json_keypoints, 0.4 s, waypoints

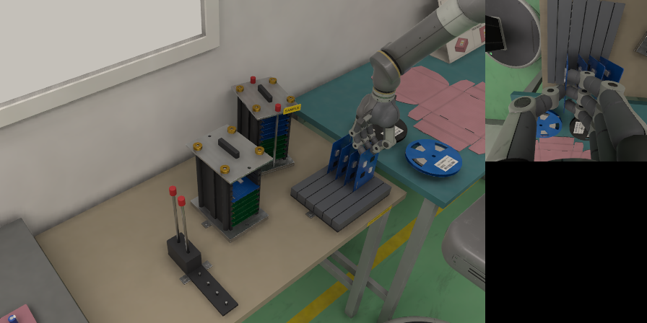R 508 -64 960, 0 -3 -100, 100 4 -1, 0, tips 0 -11 175, 30 8 177, 0 8 177, -30 7 177. Base. Camera -54 920 1826, 57 -49 -66, -64 -77 1
{"arm": {"points": [508.3, -60.1, 1079.7, 497.9, -64.7, 959.8, 517.9, -63.9, 959.7], "thumb": [0.0, -11.5, 174.9], "index": [30.3, 8.3, 177.1], "middle": [0.0, 8.0, 176.5], "ring": [-30.3, 7.2, 176.9]}, "base": [0.0, 0.0, 0.000]}

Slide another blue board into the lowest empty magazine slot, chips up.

{"arm": {"points": [469.3, 38.0, 1098.8, 460.4, -6.7, 987.3, 479.1, 0.7, 984.7], "thumb": [0.0, 8.6, 164.3], "index": [30.3, -1.0, 173.6], "middle": [0.0, -0.5, 172.7], "ring": [-30.3, -1.5, 172.7]}, "base": [-0.1, 0.0, 0.000]}
